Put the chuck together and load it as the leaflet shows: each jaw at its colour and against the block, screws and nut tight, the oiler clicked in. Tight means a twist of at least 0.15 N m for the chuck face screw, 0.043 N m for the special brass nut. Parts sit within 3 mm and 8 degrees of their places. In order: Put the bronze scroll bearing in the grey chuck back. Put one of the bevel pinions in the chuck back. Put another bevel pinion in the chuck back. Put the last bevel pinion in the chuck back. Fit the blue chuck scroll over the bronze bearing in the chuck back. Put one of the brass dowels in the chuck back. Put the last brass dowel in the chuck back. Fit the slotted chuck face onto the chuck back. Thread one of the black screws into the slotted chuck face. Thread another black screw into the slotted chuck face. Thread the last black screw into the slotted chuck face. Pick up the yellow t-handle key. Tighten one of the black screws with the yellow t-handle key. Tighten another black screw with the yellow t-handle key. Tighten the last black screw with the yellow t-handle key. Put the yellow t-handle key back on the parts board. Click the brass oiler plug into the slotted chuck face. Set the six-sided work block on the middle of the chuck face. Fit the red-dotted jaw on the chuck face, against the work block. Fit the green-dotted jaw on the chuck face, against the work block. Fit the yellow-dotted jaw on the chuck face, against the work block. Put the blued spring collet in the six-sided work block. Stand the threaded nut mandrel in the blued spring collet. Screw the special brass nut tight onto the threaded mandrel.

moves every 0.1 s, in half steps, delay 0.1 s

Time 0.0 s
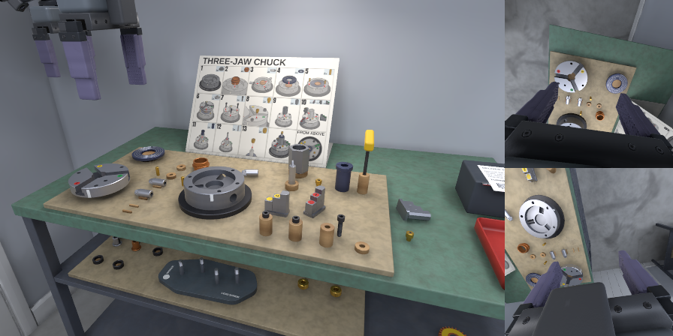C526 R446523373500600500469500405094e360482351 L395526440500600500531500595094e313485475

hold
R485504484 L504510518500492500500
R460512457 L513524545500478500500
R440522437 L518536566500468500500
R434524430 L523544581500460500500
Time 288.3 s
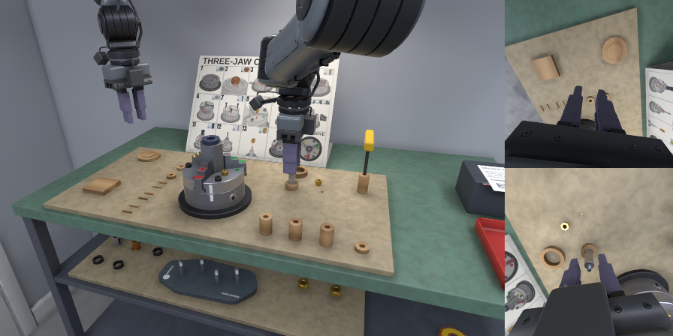C526 R517579418500600500469500405032e521495335 L423556445500600500568500573024e370435434

hold
hold
R500500500500500500468
hold
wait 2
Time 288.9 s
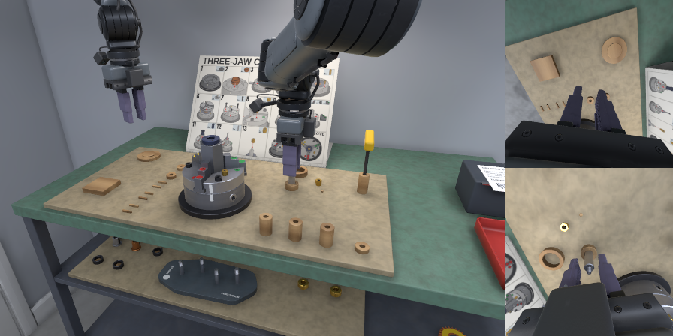C526 R517580418500600500469500405032e520495335 L423556445500600500568500573024e370435434

hold
hold
hold
hold
R500478500
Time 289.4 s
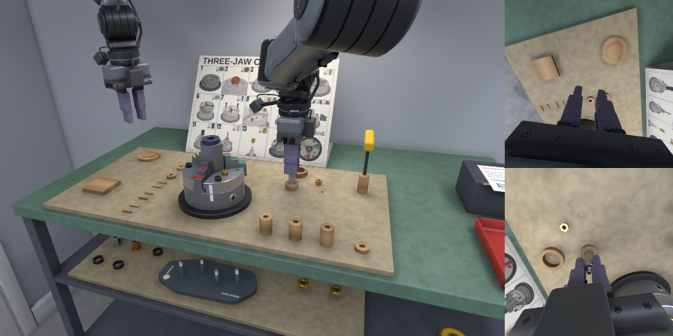C526 R517580418500600500469500405014e520495335 L423556445500600500568500573024e370435434

R500458500
R496450499
R485446495
R464436487
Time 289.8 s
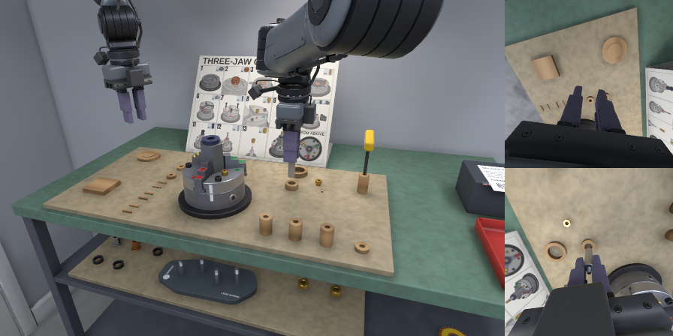C526 R515569417500600500469500405014e525496333 L423556445500600500568500573024e370435434

R445430481
R435426478
R431424478
R428424481e553494543
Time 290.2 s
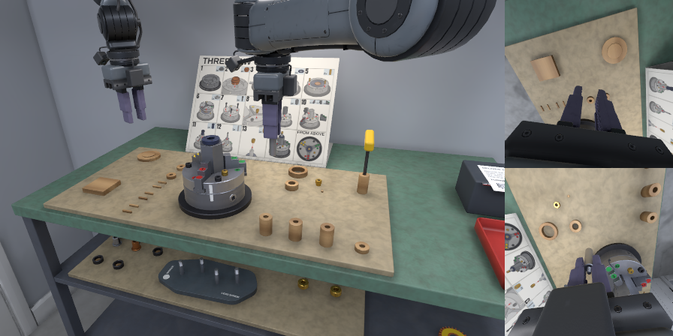C526 R502552413500600501469501405014e538496337 L423556445500600500568500573024e370435434

R424430484
R414448486
R405468484
R412490484
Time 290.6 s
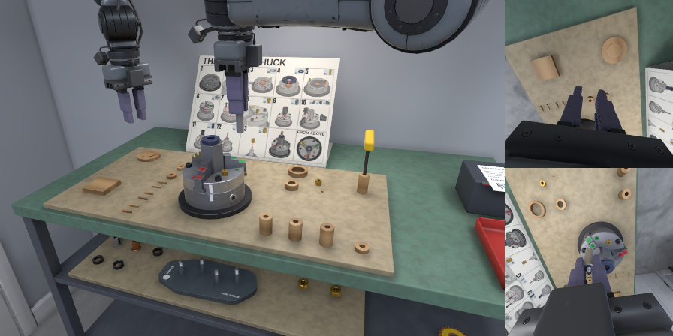C526 R483541409500600500469500405014e540494347 L423556445500600500568500573024e370435434

R431504486
R463506492
hold
hold
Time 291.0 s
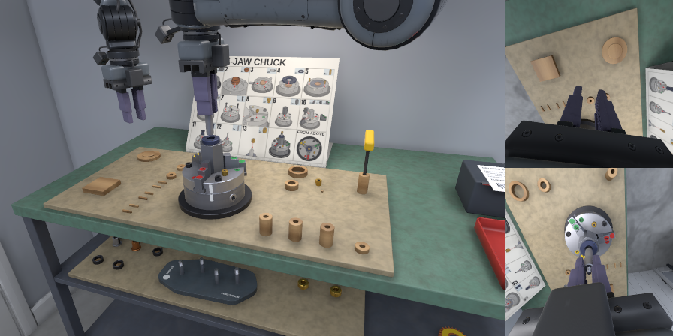C526 R474542407500600500469500405014e534494349 L423556445500600500568500573024e370435434

R500498500
hold
hold
R500506500
R500510500
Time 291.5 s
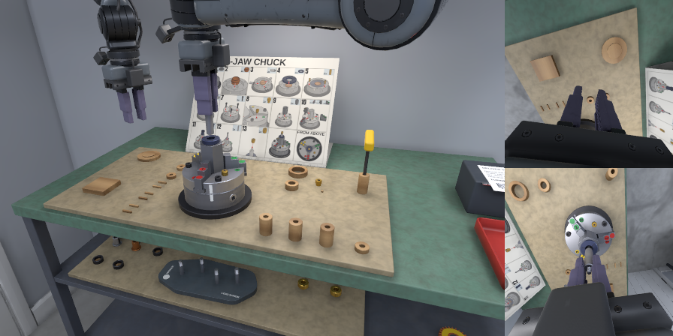C526 R474542407500600500469500405014e534494348 L423556445500600500568500573024e370435434

R497510499
R500508500
R500506500
R500506500
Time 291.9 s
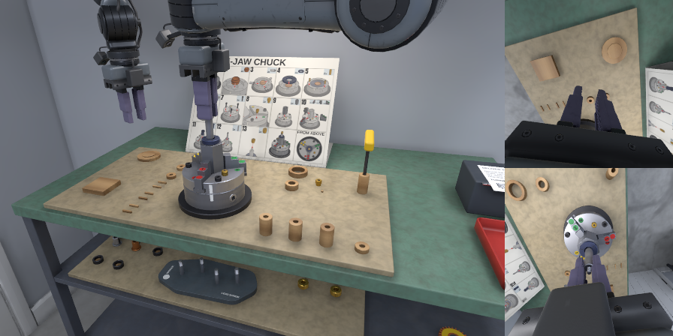C526 R474544407500600500469500405014e533494347 L423556445500600500568500573024e370435434

hold
hold
hold
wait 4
R500512500
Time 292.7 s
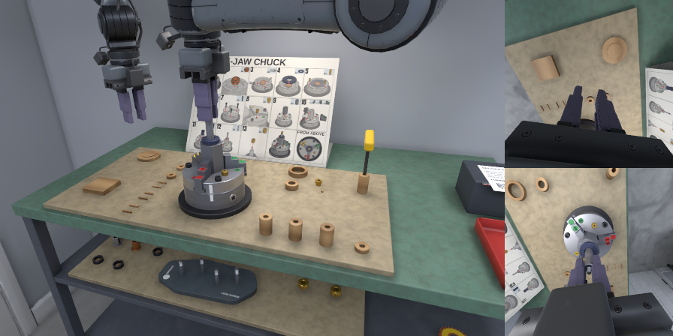C526 R474545407500600500469500405014e533494347 L423556445500600500568500573024e370435434

R500526500
R499532498
R500528500
R499524498
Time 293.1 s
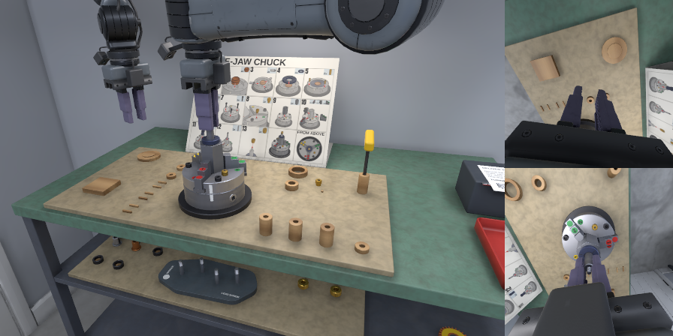C526 R474551407500600500469500405014e529495343 L423556445500600500568500573024e370435434

R499516498
R500508500
R500502500500500500512
hold
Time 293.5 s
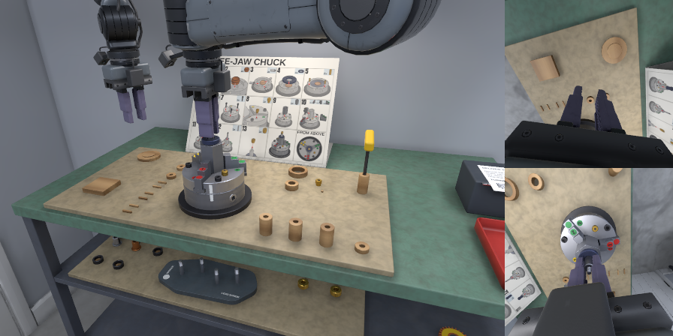C526 R474553407500600500469500405014e528495342 L423556445500600500568500573024e370435434

hold
R500502500
hold
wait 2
R500478500
